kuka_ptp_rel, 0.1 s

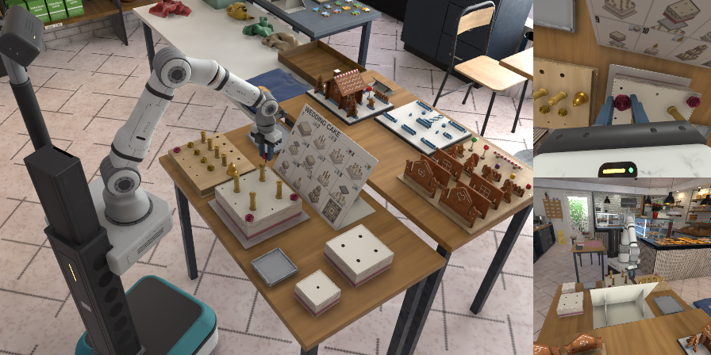R joints 32 27 103 0 50 -23, 506 -276 166, 0 -1 -100, -14 -99 0, 29. Torso joints 495. Base. Camera -712 -1072 1330, 63 41 -66, 55 -84 1

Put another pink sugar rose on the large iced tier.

PTP_REL {A1 0.04, A2 0.21, A3 0.02, A4 0.00, A5 -0.24, A6 -0.04}
GRIP(22.1)
